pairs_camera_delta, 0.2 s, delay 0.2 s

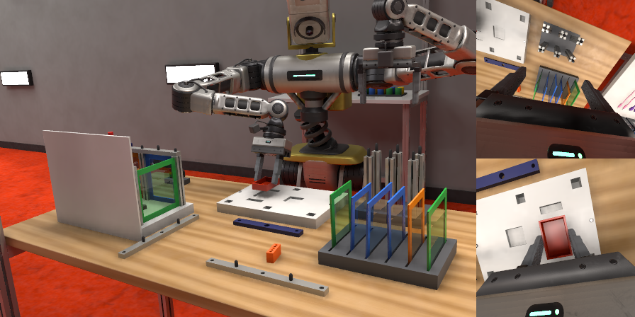R 82 60 1419, -18 98 -12, -82 -8 56, 49. L 358 -142 1145, 7 97 24, 87 6 -49, 110. Base. Camera 477, -7 -97 -24

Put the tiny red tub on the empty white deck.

R: position x=+1 y=+13 z=+3 rotation rx=-0.2 ry=-0.2 rz=-0.2 grip=-10 | L: position x=-1 y=-1 z=+0 | base forward=+0 left=+0 turn_left=+0.0
